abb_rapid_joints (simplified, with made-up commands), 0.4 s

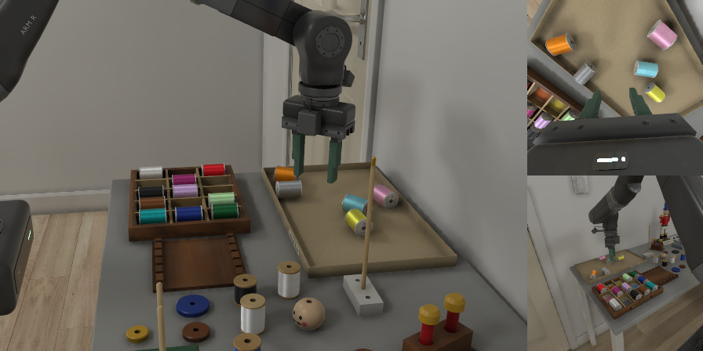R joints -2 49 66 0 66 -47, 658 -45 79, -1 1 -100, 75 -66 -1, 51. Torso joints 349. Base. Camera 357 -985 471, 20 90 -38, 98 -22 1
MoveAbsJ [-1.8,48.8,65.9,0.3,65.6,-46.7], v10, fine, tool0;
g_MoveTo 51.4;
Set_torso [348.9];
Set_base [0.0,0.0,0.0];

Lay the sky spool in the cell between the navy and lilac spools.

MoveAbsJ [0.3,57.4,51.1,0.2,71.2,-36.6], v200, fine, tool0;
Set_base [0.1,0.0,0.0];
